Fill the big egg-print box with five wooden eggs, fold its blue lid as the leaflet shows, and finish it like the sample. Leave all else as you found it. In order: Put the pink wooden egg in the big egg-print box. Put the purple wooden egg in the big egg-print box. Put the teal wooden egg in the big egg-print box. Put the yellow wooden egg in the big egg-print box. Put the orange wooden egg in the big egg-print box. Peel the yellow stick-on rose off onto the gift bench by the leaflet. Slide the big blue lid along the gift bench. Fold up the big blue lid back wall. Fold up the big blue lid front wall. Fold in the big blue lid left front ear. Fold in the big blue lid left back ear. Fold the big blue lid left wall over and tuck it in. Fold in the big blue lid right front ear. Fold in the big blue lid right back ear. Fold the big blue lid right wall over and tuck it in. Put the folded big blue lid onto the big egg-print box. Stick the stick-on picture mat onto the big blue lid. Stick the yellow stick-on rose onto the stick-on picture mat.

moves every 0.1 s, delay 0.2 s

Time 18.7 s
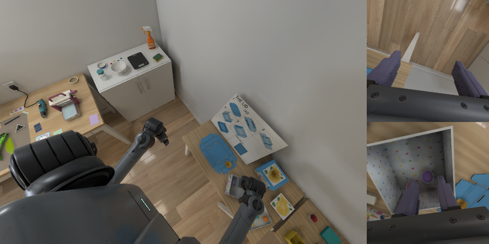C567 R587719237500600500407500536034e528652171 L466692304500600500429500570094e415645229

R522492461500485500500
R523498459500484500503
R523501458499483500500
R524501458499483500500
R524500458500484500500
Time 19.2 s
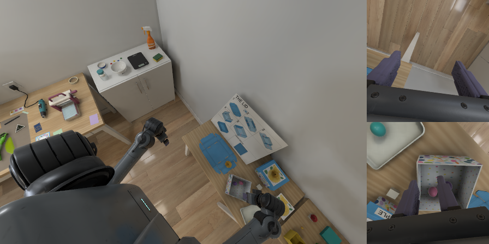C567 R599711217500600500400500508034e523652172 L466692304500600500429500570094e415645229

R523502459500484500500
R522508461500484500500
R521515465500486500500
R513520478499492499500
R505522491499497499500
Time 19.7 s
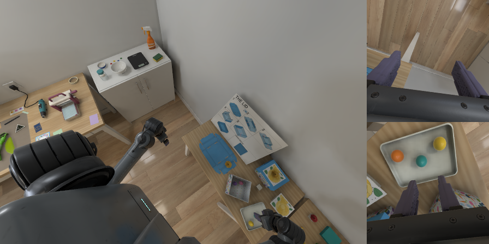C566 R612714193499600501402499479037e531650170 L467690303500600500429500571094e417643228

R500515498500499500500
hold
hold
hold
R500510500
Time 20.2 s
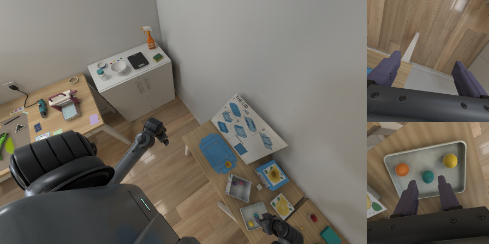C567 R613721193500600500403500475037e532651165 L466692304500600500429500570094e415645229

R500519500
R500522500
R500520501
R500512500
R500504499
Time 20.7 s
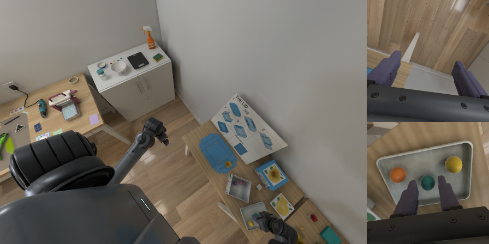C567 R613729193500600500403500475037e535651162 L466692304500600500429500570094e415645229

hold
R500500500500500500482
hold
hold
hold
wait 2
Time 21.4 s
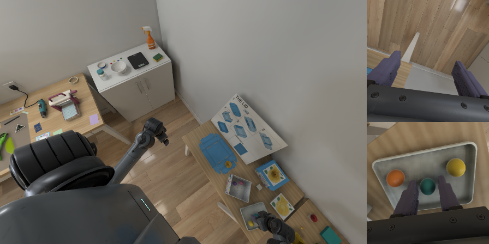C567 R613731193500600500403500475027e536650160 L466692304500600500429500570094e415645229

R500498500
R500488500
R500475501500500500490
R500463502500501500500
R498458505500502500500
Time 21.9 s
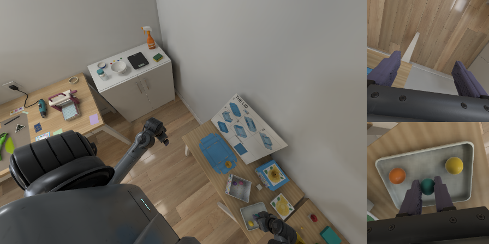C567 R613727193500600500403500475026e535651161 L466692304500600500429500570094e415645229

R491466516500508500500
R485478528499514501500
R482489536499517501500
R483497537500517500500
R482501537501517500500
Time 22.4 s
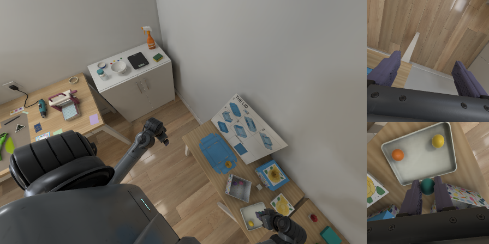C567 R608710202500600500400500490025e527652174 L466692304500600500429500570094e415645229

R481501537501518500500
R481500538500518500500
R483500535500517500500
R486504528500514500500
R490507521500510500500
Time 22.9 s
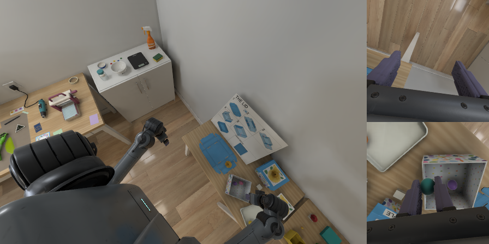C567 R597710224500600500404500527025e525652173 L466692304500600500429500570094e415645229

R495505511501505500500
hold
R499500500
hold
R500502500
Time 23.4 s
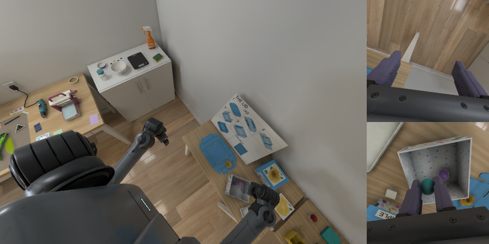C567 R594712229500600500407500536025e525652173 L466692304500600500429500570094e415645229

R501511500
R501521500
R500531500
R500537500
R500532500
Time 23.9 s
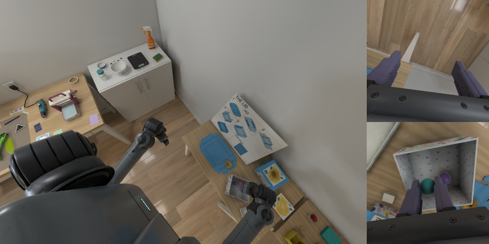C567 R594719230500600500407500536025e527652171 L466692304500600500429500570094e415645229

R500521500500500500510
R500510500500500500509
R500503500
hold
R500498500
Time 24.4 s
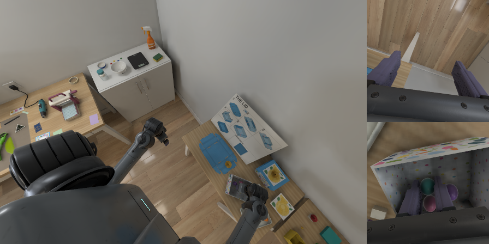C567 R594731230500600500407500536031e533651170 L466692304500600500429500570094e415645229

R500489500
R500477500
R500466500
R500460497500499500500
R503466484500494500500
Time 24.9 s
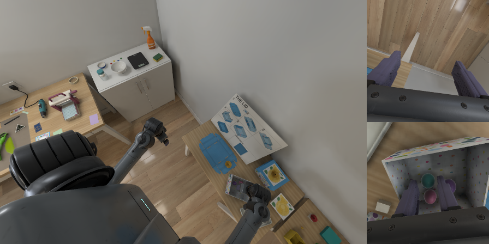C567 R594722230500600500407500536034e529652170 L466692304500600500429500570094e415645229

R506478469500488500500
R507491460499485500500
R507498458499484500503
R508500457500483500500
R507501456500483500500
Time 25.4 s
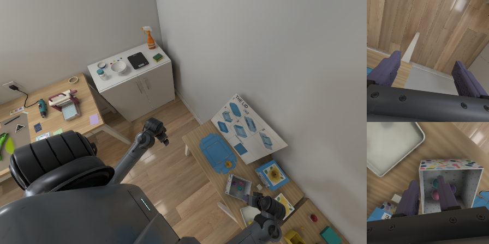C567 R597711216500600500402500518034e522652171 L466692304500600500429500570094e415645229

R508501456499484500500
R508502457499484500500
R508508460500484500500
R507516465500486500500
R504520477500491500500
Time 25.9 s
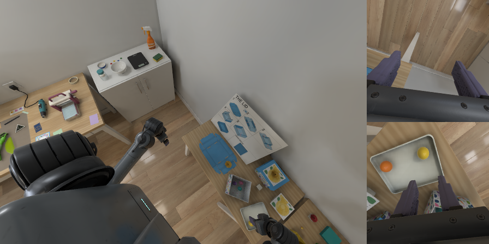C567 R601713190500600500401500483037e518652171 L466692304500600500429500570094e415645229

R502521490
R500514498
hold
hold
hold
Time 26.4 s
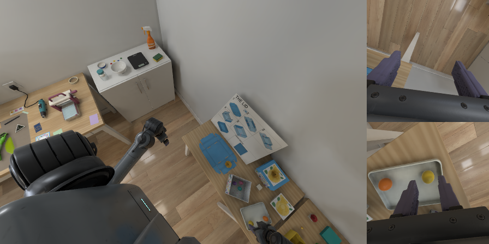C567 R603721183500600500403500476037e521652163 L466692304500600500429500570094e415645229

R500510501
R501519501
R501522499
R501520500500500500500
R500513500
hold
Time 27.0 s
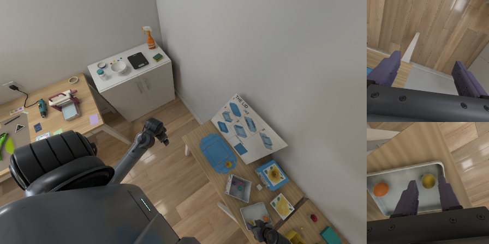C567 R603728184500600500403500476037e524651158 L466692304500600500429500570094e415645229

hold
R500500500500500500482
hold
hold
hold
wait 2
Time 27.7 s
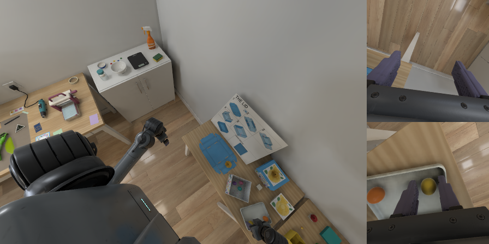C567 R603731184500600500403500476037e525651156 L466692304500600500429500570094e415645229

R500497500
R500487500
R501475501500500500490
R500462503
R498456507500502500500
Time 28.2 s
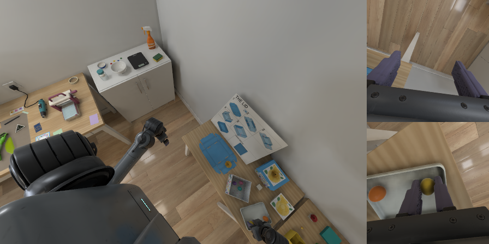C567 R603728183500600500403500476026e524651157 L466692304500600500429500570094e415645229

R491466520499508500500
R484480534499514501500
R481491542500517501500
R481498545500518500500
R481500546500518500500
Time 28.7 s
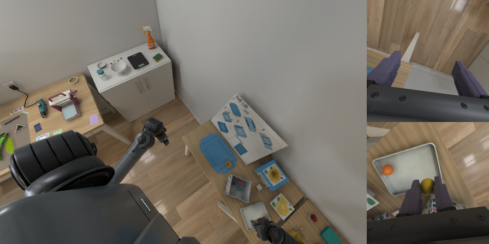C567 R599710192500600500401500487025e516652173 L466692304500600500429500570094e415645229

R480500546501518500500
R480500547501518500500
R481501544500517500500
R485504535500514500500
R490507523501510500500
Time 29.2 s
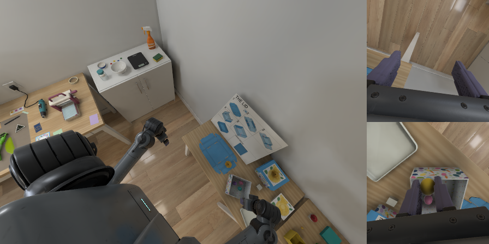C567 R588710217500600500402500521025e515652169 L466692304500600500429500570094e415645229

R495505511
hold
R500500501
hold
R500502500
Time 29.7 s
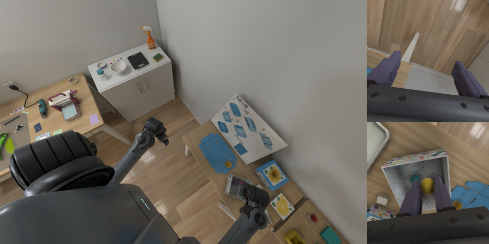C567 R584712229500600500407500536025e519652168 L466692304500600500429500570094e415645229

R501511500
R501521500
R500531500
R500537500
R500532499
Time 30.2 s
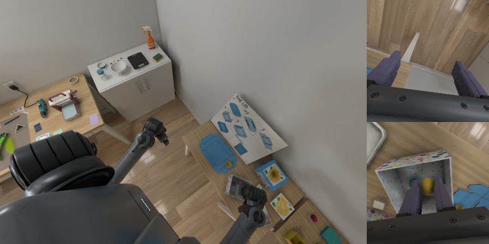C567 R584719229500600500407500536025e521652166 L466692304500600500429500570094e415645229

R500521500500501500510
R500510500500501500509
hold
hold
hold
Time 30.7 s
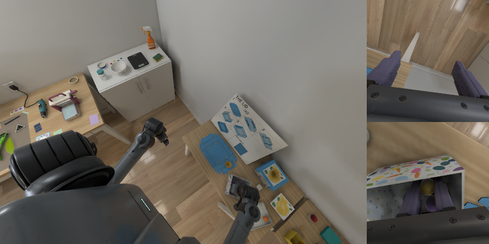C566 R585730227500600500407500537029e529650163 L467690303500600500429500571094e417643228

hold
R500498500
R500487500
R500474500
R501462500500499500500
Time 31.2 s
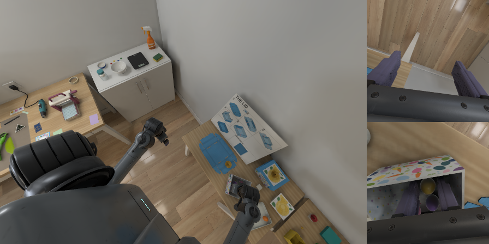C567 R584728229500600500407500537034e526652164 L466692304500600500429500570094e415645229

R504457495500497500500
R517468484500493500500
R530484472500488500500
R538494466500485500500
R538499465499484500503
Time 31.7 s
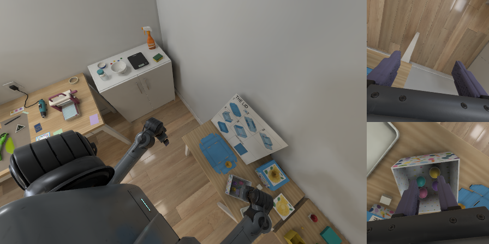C566 R590711222500600500404500529034e521651167 L467690303500600500429500571094e417643228

R538500466499484500500
R538500465500484500500
R538500465500484500500
R538502465499484500500
R537507466500485500500
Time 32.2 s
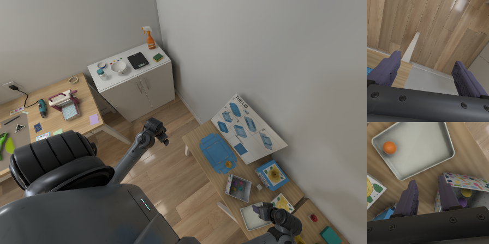C567 R610711204500600501400500499037e528652174 L466692304500600500429500570094e415645229

R533512469500486499500
R520520480500491499500
R508524492500496500500
R501516499
R500505500
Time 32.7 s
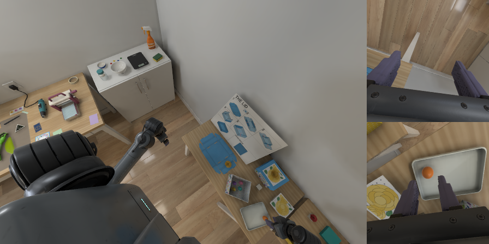C567 R626718190500600500403500476037e544649167 L466692304500600500429500570094e415645229

hold
hold
R500509500
R499519500
R499522499
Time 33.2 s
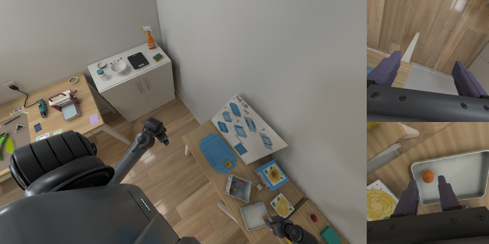C567 R626721190500600500403500475037e546649164 L466692304500600500429500570094e415645229

R499521499
R500513500
hold
hold
R500499500500500500482
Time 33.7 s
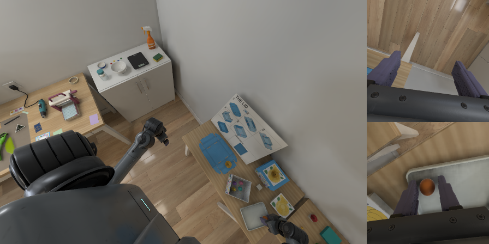C567 R626731189500600500403500475037e549647160 L466692304500600500429500570094e415645229

hold
hold
hold
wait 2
R500498500
R500488500500500500490
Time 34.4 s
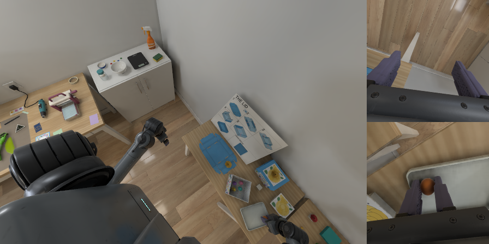C567 R626731189500600500403500475026e549647160 L466692304500600500429500570094e415645229

R499475500
R499463502500501500500
R496457505500503500500
R485466514500508500500
R473479524499513501500
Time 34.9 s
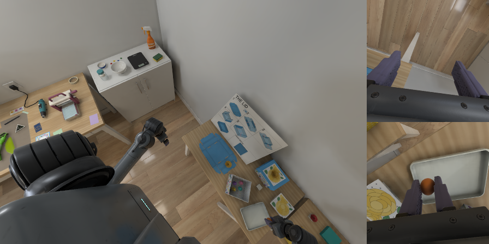C567 R625715190501600501403501477025e544649168 L466692304500600500429500570094e415645229

R465491530499517501500
R465497532500518500500
R465501531500518500500
R465501532500518500500
R465500533501518500500
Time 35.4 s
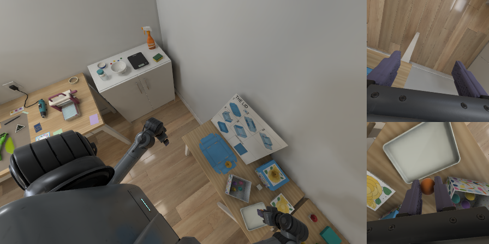C566 R611708202500600500400500504025e531650174 L467690303500600500429500571094e417643228

R466501531501517500500
R473504524500514501500
R482507516500510501500
R491505509
hold
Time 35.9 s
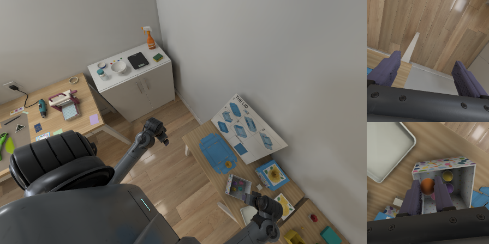C566 R594710218500600500406500534025e521651169 L467690303500600500429500571094e417643228

hold
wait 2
R500500500
R500506500
R500516500
R500527500
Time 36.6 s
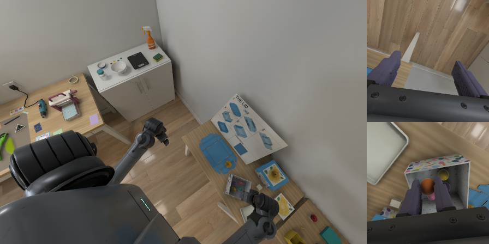C567 R591713221500600500407500536025e520652169 L466692304500600500429500570094e415645229

R500536500
R500535500
R500526500
R500516500500501499510
R500506500500500499509
